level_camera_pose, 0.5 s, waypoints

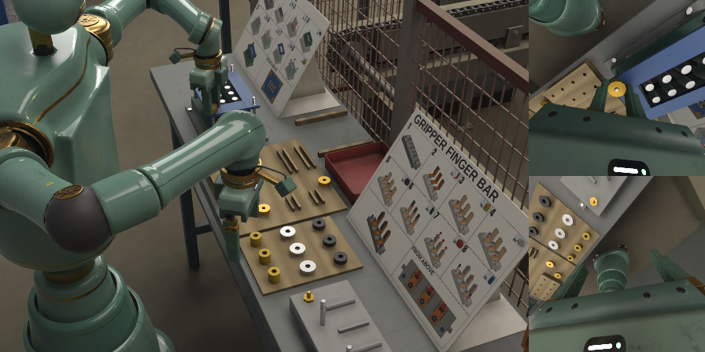R -56 822 907, -1 100 0, -26 -1 -97, 110. L -154 922 1495, 1 100 -1, 44 0 90, 29. Base. Camera 1041, -1 61 79, 100 2 0
R486705477499600500474499403110 L461731624501600499544500590029 B500500500

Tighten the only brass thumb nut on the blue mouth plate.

R486705477499600499475499403110 L461731624501600500534500594044
